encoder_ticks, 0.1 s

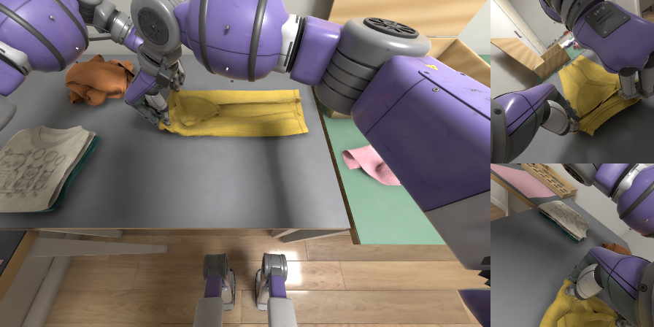R joints 118 -1 -84 76 89 -62 -15, 477 209 45, 0 -7 -100, 0 100 -7, 0, tips 14 39 125, 21 54 127, 4 52 125, -12 47 122. L joints 114 40 -72 57 117 -82 -75, 614 208 46, 0 -7 -100, -2 100 -7, 0, tips 15 -41 125, 22 -53 126, 5 -52 125, -13 -47 122. Torso joints 279. Base. Head 0 62. Camera 188 0 362, 47 0 -88, 0 -100 0
3390,2031,1096,2917,3062,1340,1882,0,14,39,125,21,54,127,4,52,125,-12,47,122,3341,2509,1224,2702,3376,1113,1189,0,15,-41,125,22,-53,126,5,-52,125,-13,-47,122,279,0,0,2048,2048,2754

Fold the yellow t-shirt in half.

3420,2058,1106,2950,3088,1323,1892,0,20,74,107,19,31,116,5,42,120,-13,47,122,3376,2510,1205,2729,3390,1117,1231,0,19,-75,107,19,-32,116,5,-44,120,-13,-48,122,279,0,0,2048,2047,2754
